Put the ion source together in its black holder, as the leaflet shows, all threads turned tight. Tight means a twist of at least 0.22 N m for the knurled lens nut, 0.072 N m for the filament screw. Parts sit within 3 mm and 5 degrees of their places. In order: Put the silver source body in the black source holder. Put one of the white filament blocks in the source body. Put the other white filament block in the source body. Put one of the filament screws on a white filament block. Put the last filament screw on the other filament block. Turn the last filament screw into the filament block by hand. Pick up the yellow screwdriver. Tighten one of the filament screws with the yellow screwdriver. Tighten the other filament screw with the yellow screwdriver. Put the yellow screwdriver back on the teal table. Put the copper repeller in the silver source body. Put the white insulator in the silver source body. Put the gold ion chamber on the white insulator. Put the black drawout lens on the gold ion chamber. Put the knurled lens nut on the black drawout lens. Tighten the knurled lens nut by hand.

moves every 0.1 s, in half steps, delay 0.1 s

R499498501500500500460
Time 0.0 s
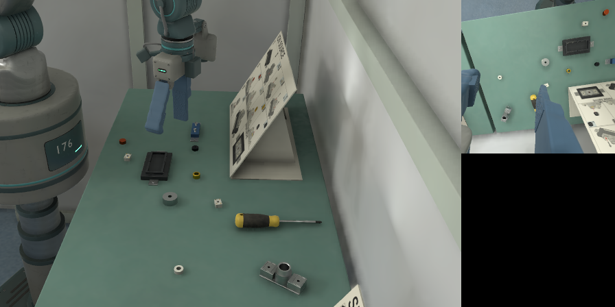C532 R477633492500600500542500591090e408518534

R504502496499500499460
R513508488499502499460
R531520475499502496460
R549534459497504494473
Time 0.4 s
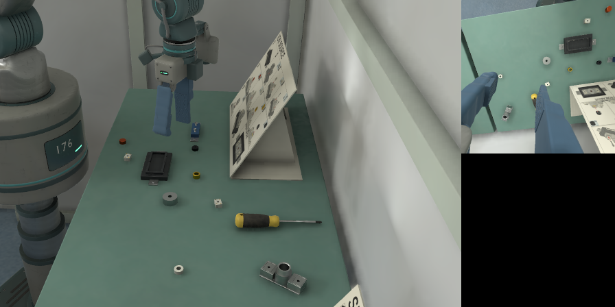C532 R479634490500600500542500591055e409519533

R564544446496504493500
R570548437495504491500
R573548438495504491500
R573548438494506490500
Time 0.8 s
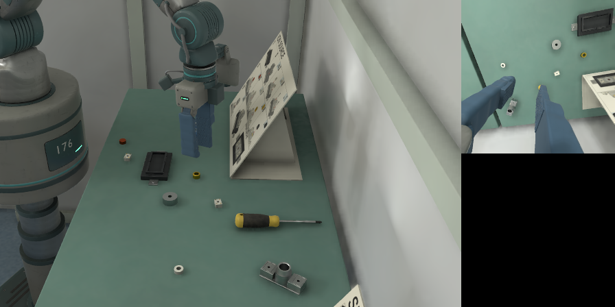C532 R492643479505600498545500589042e419528525

R574550439495506488500
R573550438495504488500
R574550436494504490500
R574550436494504490500
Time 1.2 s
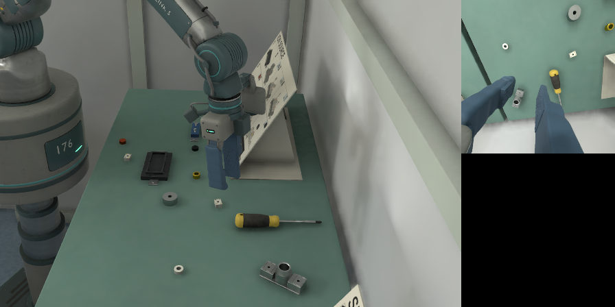C532 R508654466510599495548500588042e430541517

R574550436494506490500
R573548438494506490500
R573548438492504488500
R573550438492504488500
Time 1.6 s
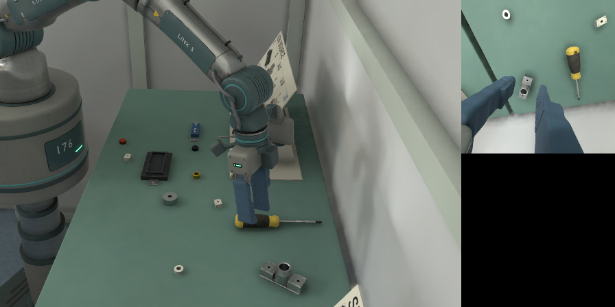C532 R523664453516598491551500586042e440559509

R567556443494504490500
R558562451493504493500
R539556468495502494500
R519540486
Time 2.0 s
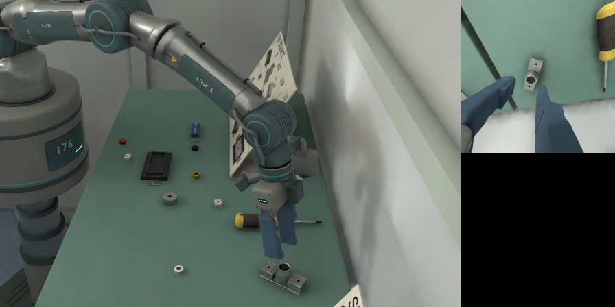C532 R536677442520597487553500585042e447583503

R504520496
R500508500
R499504501
hold
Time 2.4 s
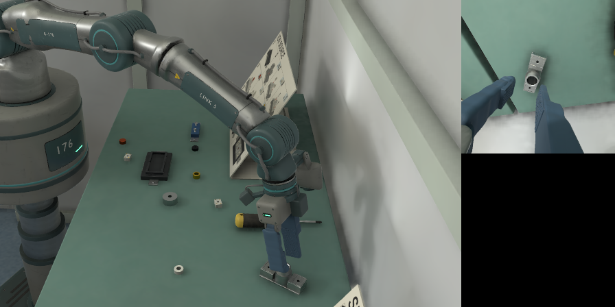C532 R538681440521597486554500584042e449592502

hold
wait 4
R497496505
R495494507
hold
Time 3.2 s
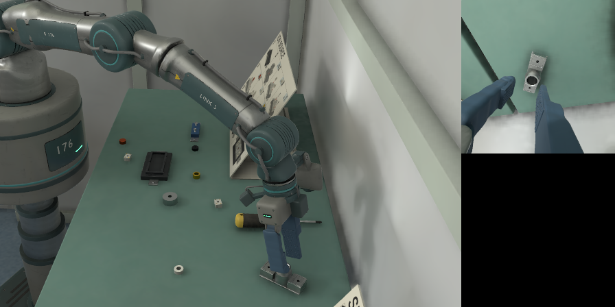C532 R538682440521597486553500584042e449592502

R496494504
hold
hold
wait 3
R497506503
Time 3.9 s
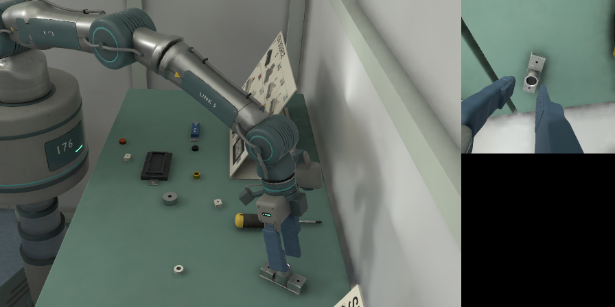C532 R537681441521597486553500584042e448591502

R500518503
R500534503
R500540503
R497538503
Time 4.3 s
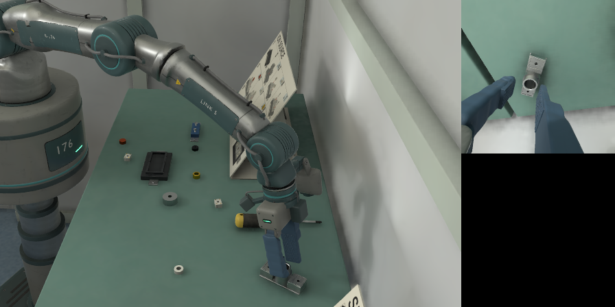C532 R538686441521597486553500584042e449594502

R497524503
R494514503
R496504501
hold
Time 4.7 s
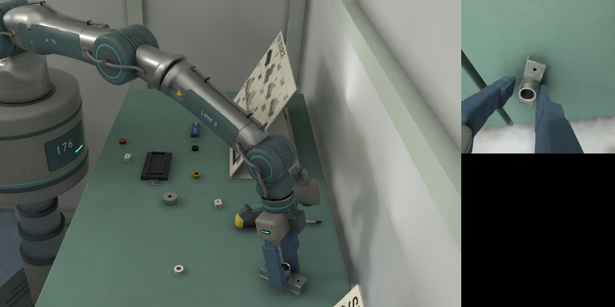C532 R538692440521597486553500584042e449599501

hold
hold
R496496504499500499478
hold
hold
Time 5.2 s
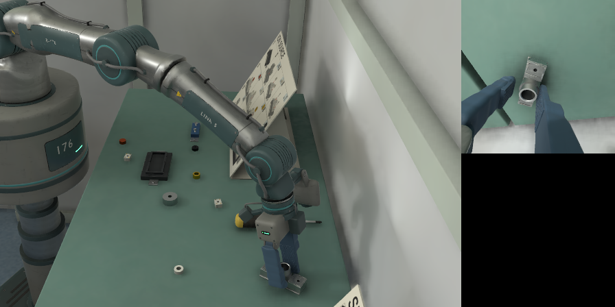C532 R538692440522597486553500584042e449599501

hold
hold
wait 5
R497482503
R495464507500502500500
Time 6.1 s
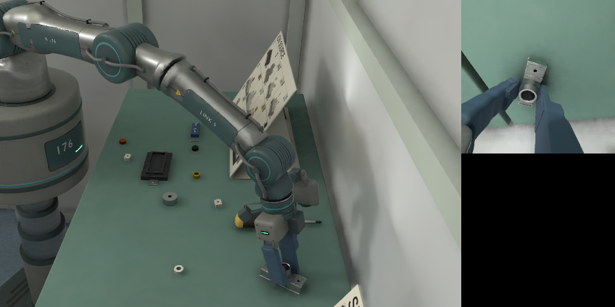C532 R538692440522597486554500584032e449598501

R482440522500506500500
R462428545500512500500
R444438569500520500500
R433462587501524501500
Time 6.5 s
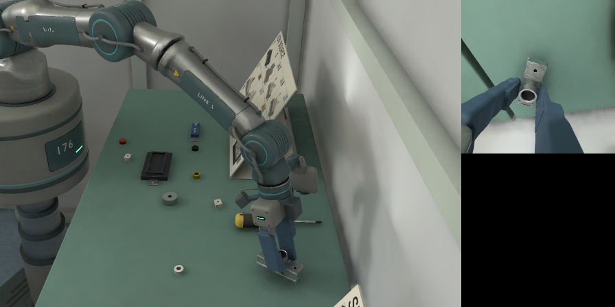C532 R534683444522596485557500582032e447583503

R427486592500526503500
R427492592500526503500
R427494592501528501500
R425494591501528501500
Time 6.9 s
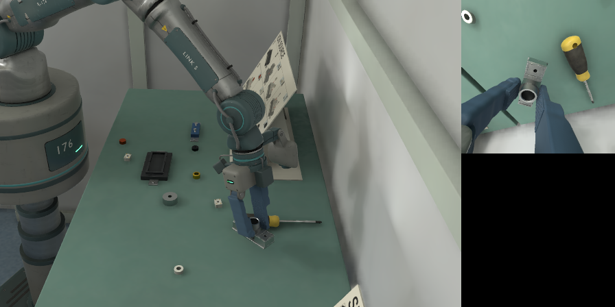C532 R519679464519596481572500569032e441555516

R425494591501528501500
R425494591501526501500
R427494592501526501500
R427494592501526501500
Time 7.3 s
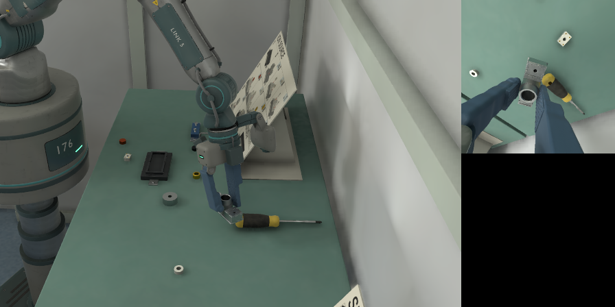C532 R506678479515596478583499556032e438546523

R425494591500528503500
R425496591500528503500
R425496591501528501500
R425496591501526501500
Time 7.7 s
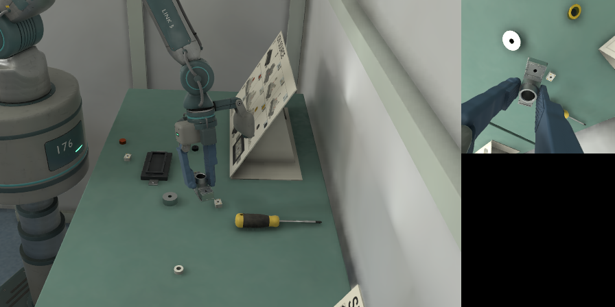C532 R491678498511596476592500539032e434537533

R424494592501528501500
R424496592501528501500
R425496591501528501500
R427500589500526503500
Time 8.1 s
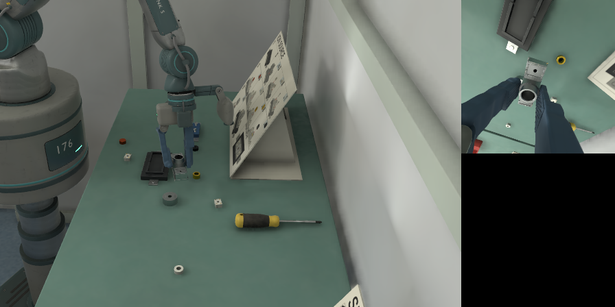C532 R476677516506596474598499521032e430530543

R429510585500526503500
R436522576501522501500
R456528550501516501500
R476528524
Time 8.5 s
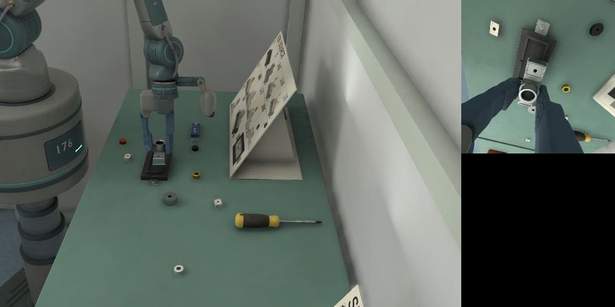C532 R462679533501596474600500503032e429528553

R490520506
R496508501
hold
R497498500
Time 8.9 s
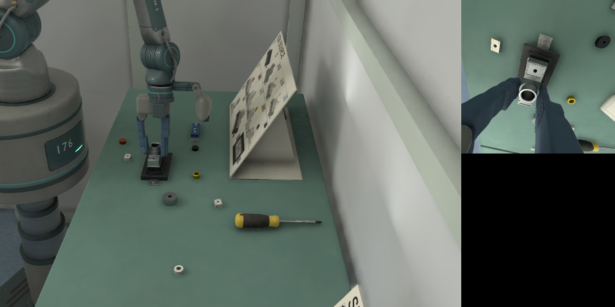C532 R460684536500597474600500500032e432531555

hold
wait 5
R497498497
hold
R497498497
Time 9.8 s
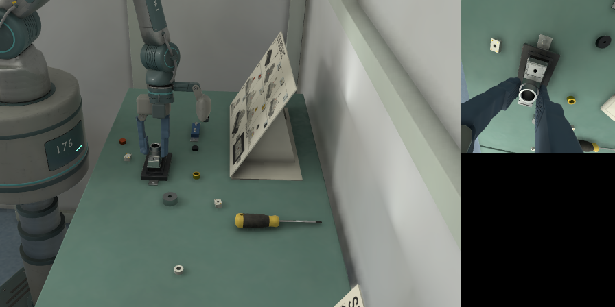C532 R460684536500597474600500500032e433531555

hold
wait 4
R496504501501502504500
R497510503504502510500
R498512504504500510500
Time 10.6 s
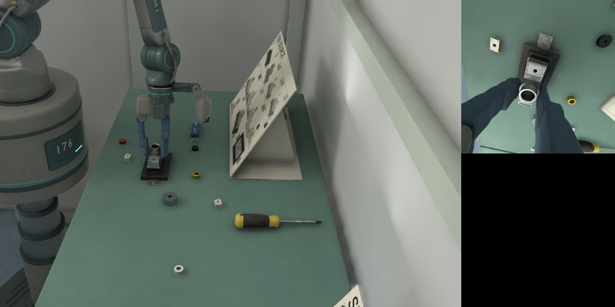C532 R460684536499597474600501500032e433531555

R500508503504500507500
hold
R499500499
R500498497
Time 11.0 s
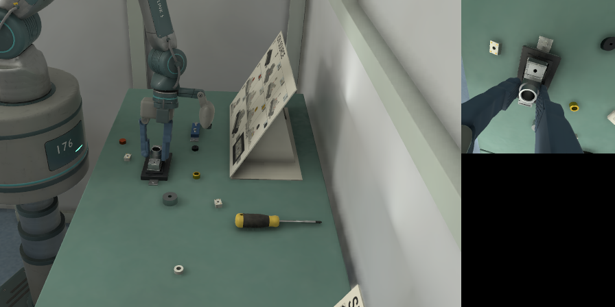C532 R460687537493597476600507499032e436534554

R500498494
R502498493
hold
R500500494497498494500
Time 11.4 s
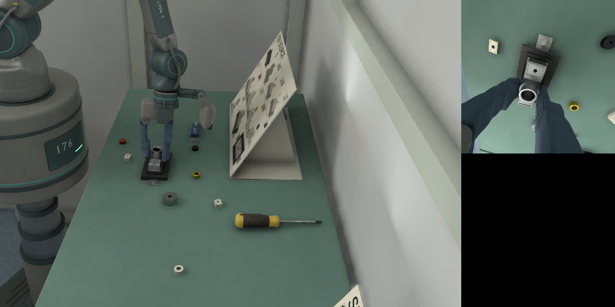C532 R460687536493597477600507499032e436534554

R499500496496498490500
R496502498496500490500
R494504500498500491500
R494506500
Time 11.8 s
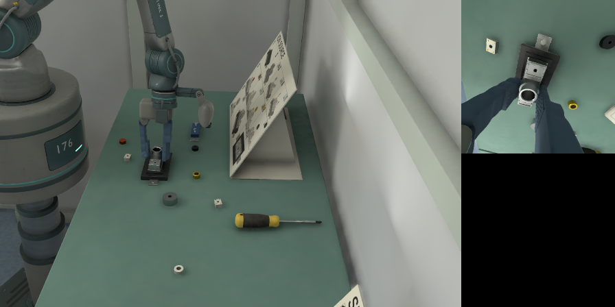C532 R460687536497597475600503500033e436534554

hold
R494508500
hold
R492506500
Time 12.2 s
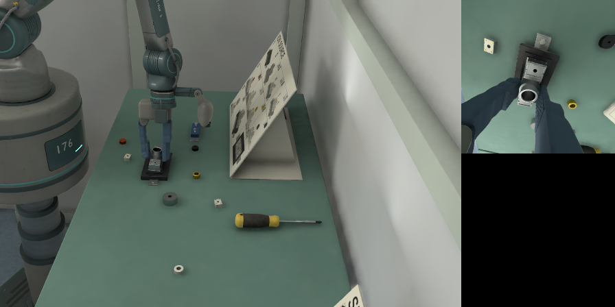C532 R461687536499597474600501500033e436534555

hold
hold
R494498500500500500500
hold
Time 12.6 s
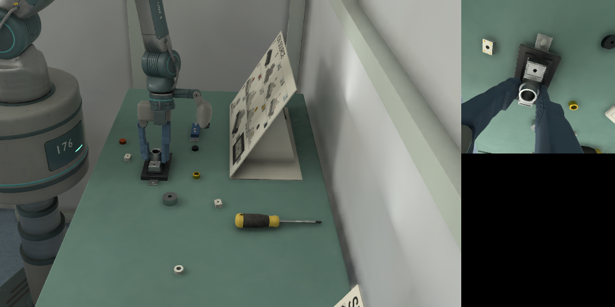C532 R460688536500597474600500499032e436534555

R493498501
hold
hold
R493500501500500500510
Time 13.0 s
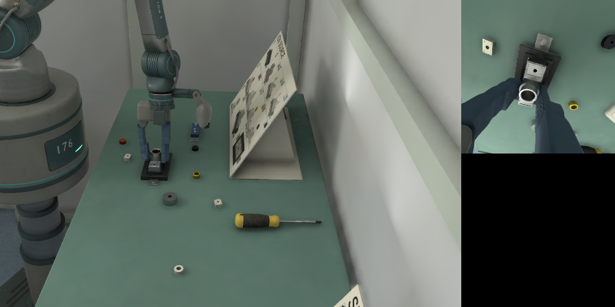C532 R460688536500597474600500499032e436534555

R494498500
hold
hold
hold
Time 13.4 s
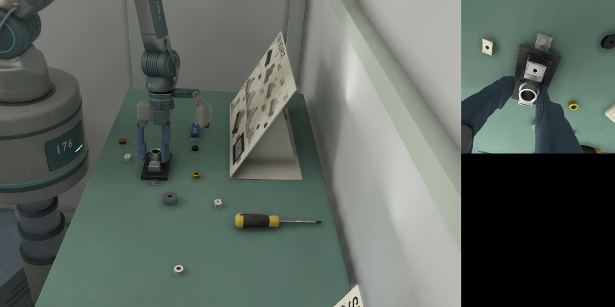C532 R460688536500597474600500499042e436534555

hold
R497498500
hold
hold
hold
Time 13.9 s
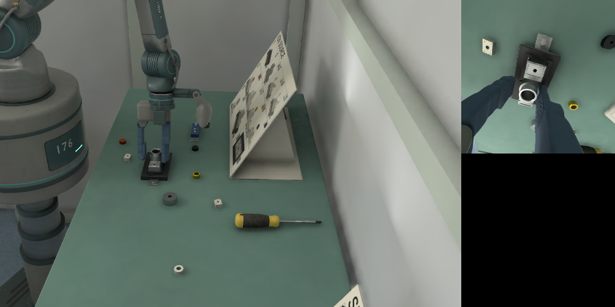C532 R460688536500597474600500499042e436534555

R497482500
R501466499500496500486
R514448495501484499500
R526444490504472496500
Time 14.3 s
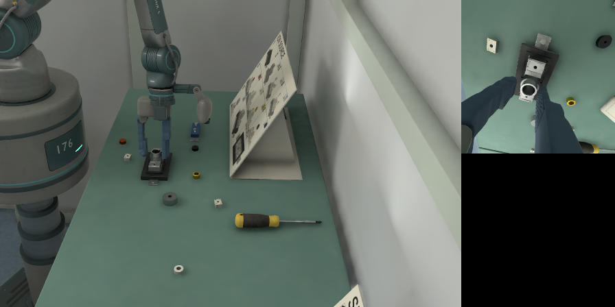C532 R461684536500597474600500501031e434532555

R538454485506464495500
R540470485507462496500
R543484485506460497500
R545490487507460496500
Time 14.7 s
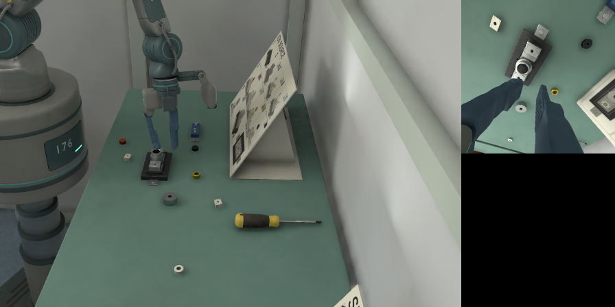C532 R469676534509598480597497526028e427526552

R540494488507458496500
R540496485507460496500
R538498485506460497500
R536498484506460497500
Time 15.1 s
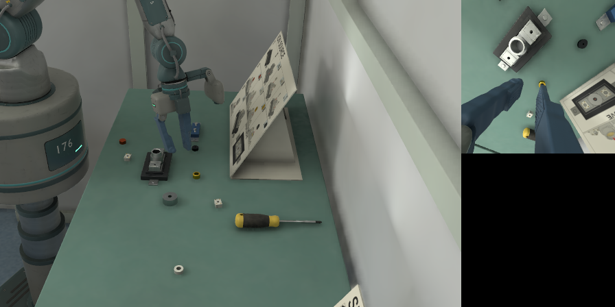C532 R477676531515598488586493551028e427527548

R532498482507460499500
R531498481508458500500
R531498478508458500500
R528496478508458500500
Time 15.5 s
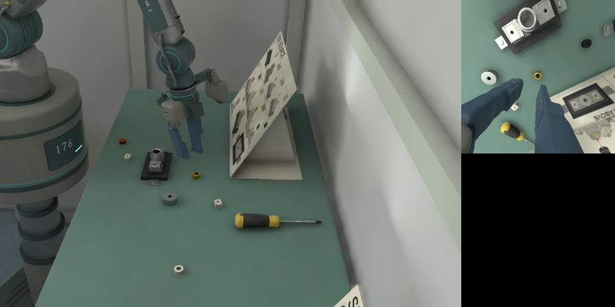C532 R484676527517598498568490573028e428529542

R526496475508460500500
R523498472508460500500
R520498469507458502500
R518498466507458502500
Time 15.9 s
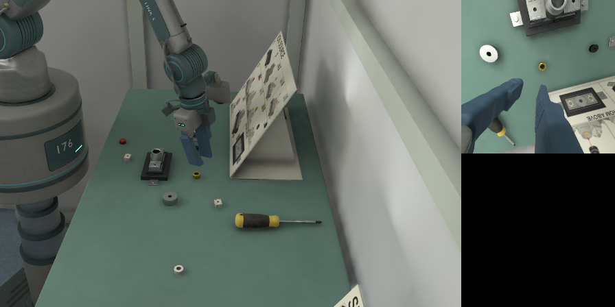C532 R490676522516598508545485588028e430532536

R515498465507460502500
R513498464507460505500
R512500460507460505500
R512504460505460506500
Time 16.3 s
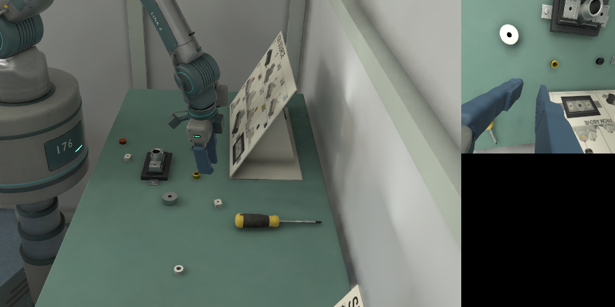C532 R494676515510598517518482597028e433537529

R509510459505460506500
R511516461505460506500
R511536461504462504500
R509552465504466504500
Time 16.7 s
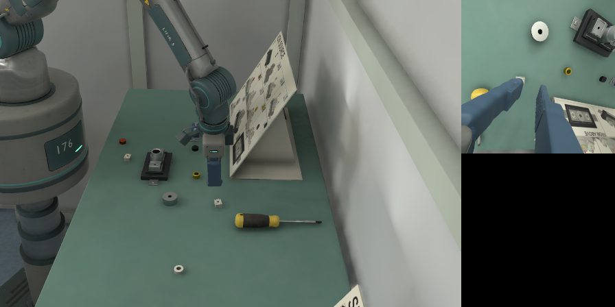C532 R496678506500597523491477597028e437545522

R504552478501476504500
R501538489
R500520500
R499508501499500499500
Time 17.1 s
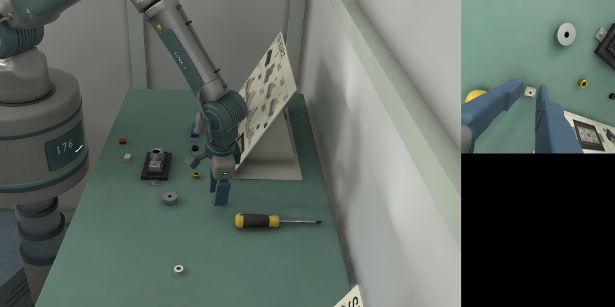C532 R497688502494597524478476595028e443556518

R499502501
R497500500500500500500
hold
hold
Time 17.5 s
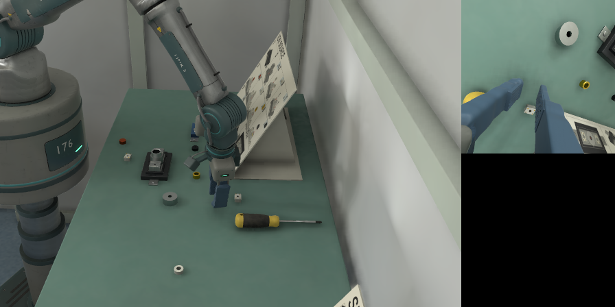C532 R497689502495597523478476595028e444557518

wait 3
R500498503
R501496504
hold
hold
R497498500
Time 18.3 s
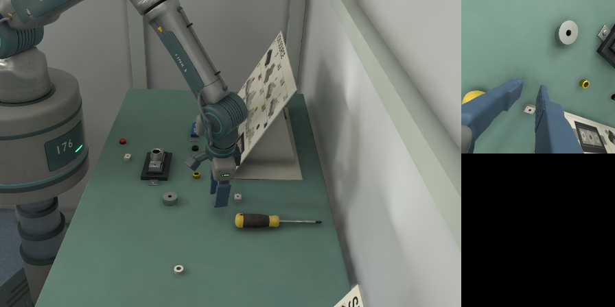C532 R498689502494597523478476595028e444557518

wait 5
R499488501
R504478504500502500500
R523472514500510500500
R544476522500518500500
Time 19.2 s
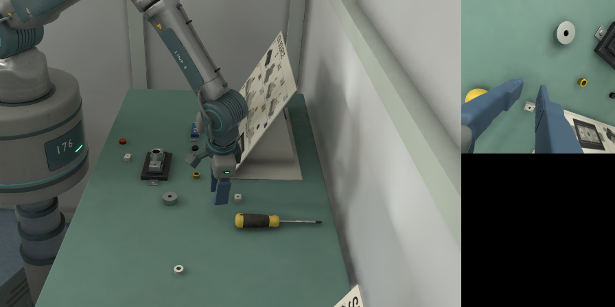C532 R498687503495597524479476595028e443556518

R556492530500522500500
R555510529500520500500
R536518519501514499500
R516516509
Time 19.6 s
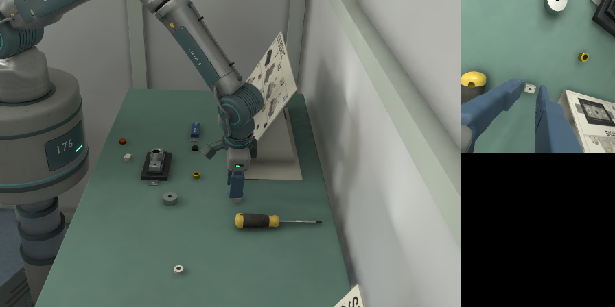C532 R509687508497597524493476597028e447558521

R503510503500502497500
R499506501
hold
hold
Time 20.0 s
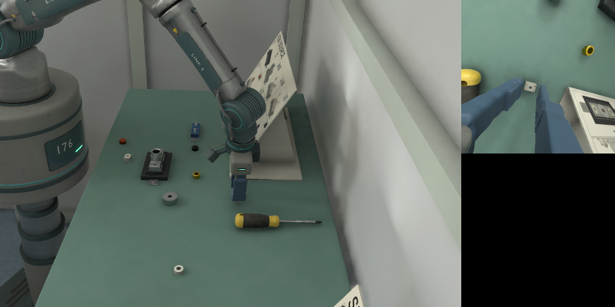C532 R510689509499597524494476597028e448561522

hold
R499498501
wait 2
R499506501500506500500
R500514503500508500500
R500522503500508500500
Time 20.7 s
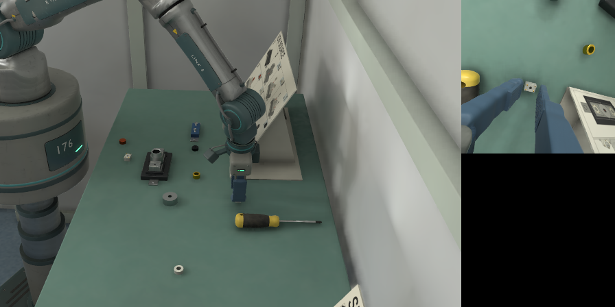C532 R510690509499597524497476597028e448561522

R500520503
R499514501
R499506499
R499500499
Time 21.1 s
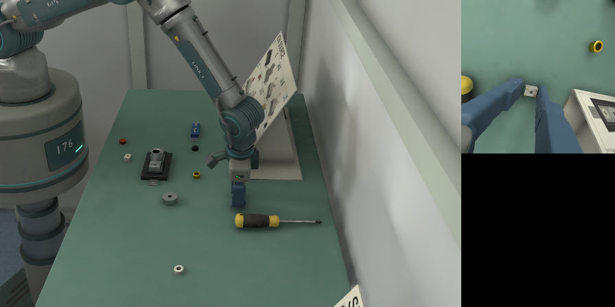C532 R511694509500597524499476597028e450564521

hold
R499498501500502500483
hold
hold
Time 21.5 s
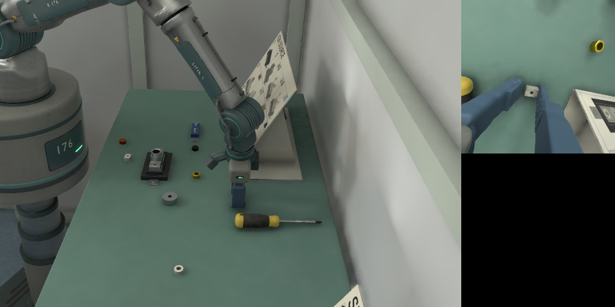C532 R511694509500597524500476597028e450564521

hold
hold
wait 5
R497482500
R494466503500496500500
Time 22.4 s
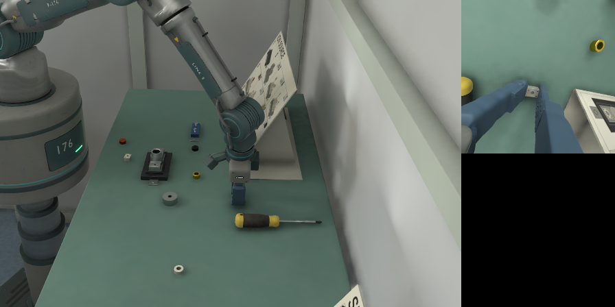C532 R511694509500597525500475597020e450564521

R481444506500486500500
R467436514500476500500
R455446519500468500500
R446468521499462501500
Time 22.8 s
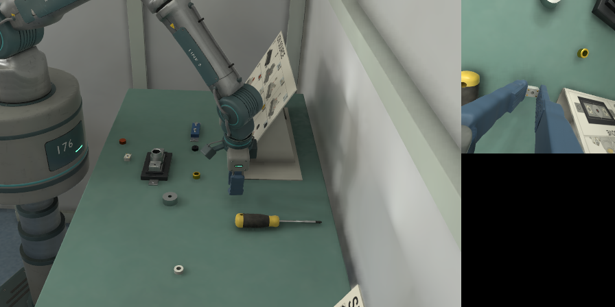C532 R508685510498597524491476597020e446556523

R446488521500460503500
R446494521501460501500
R446496521501460501500
R445494520500458500500
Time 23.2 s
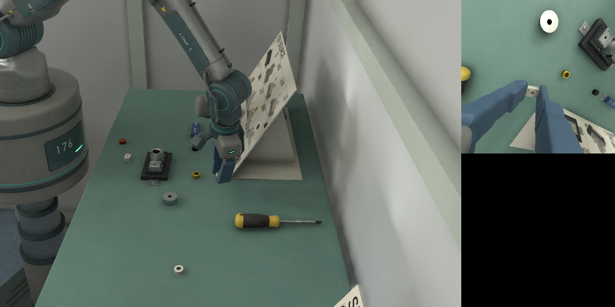C532 R497681514492597523466476591020e443550525

R445496520499458501500
R446496521499460501500
R446496521499460501500
R445494520500460500500
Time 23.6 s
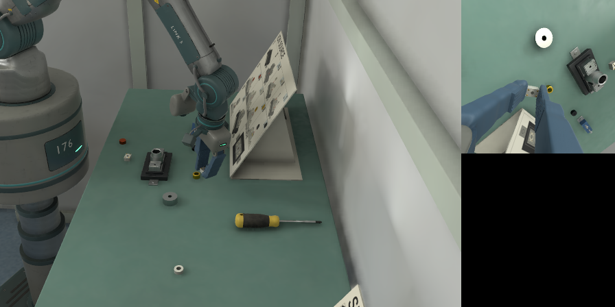C532 R487681518486597519441476577020e440545529

R444496521501460501500
R445496520501460501500
R448496520499460501500
R448494520499460501500
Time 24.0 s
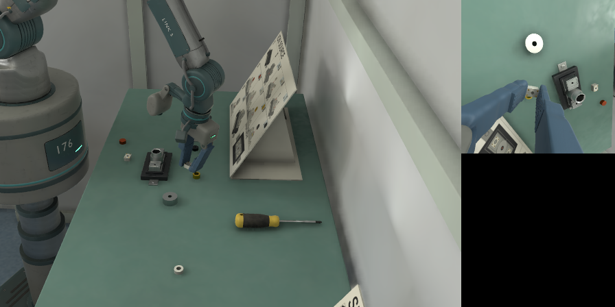C532 R476681522481597515422476557020e437540532

R446494521500460500500
R447496518500460500500
R447496518500460500500
R447498518499462501500
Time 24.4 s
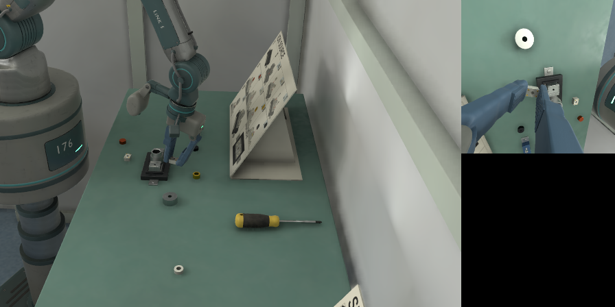C532 R465680526478597508409476533020e434536536

R449502518500462503500
R454506517500464503500
R468508512500474500500
R478510509500486500500
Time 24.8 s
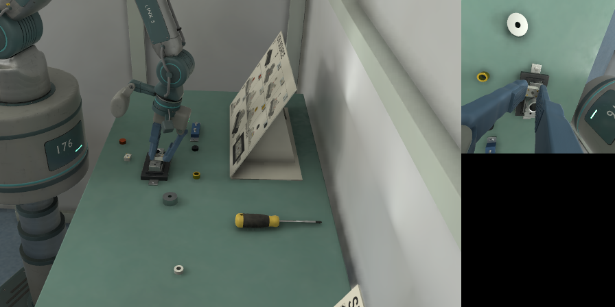C532 R456681529476597502403476507020e432533540

R487508504500494500500
R493506501
hold
R497500500500500500500
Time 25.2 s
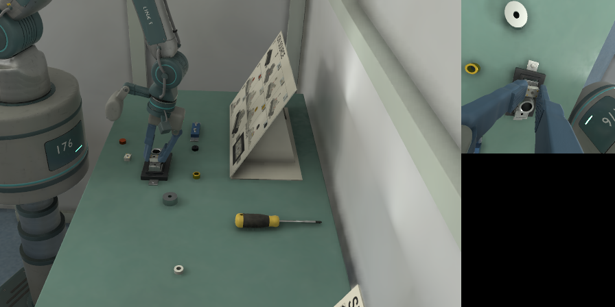C532 R453683530476597500403476501020e433533540

hold
hold
hold
R501504499493500495500
R503508497486500494500
